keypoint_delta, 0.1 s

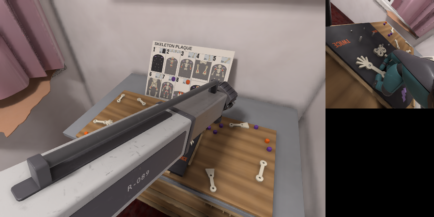R 86 594 514, 1 100 -7, -96 3 27, 0, tips 18 33 105, 19 61 104, 7 33 74, -8 29 68, -17 30 59. Base. Camera 1382, -4 66 75, 100 6 0

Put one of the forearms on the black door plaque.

R500500500506500498494500502t500497500i499505501m500502506r499502505l500501505
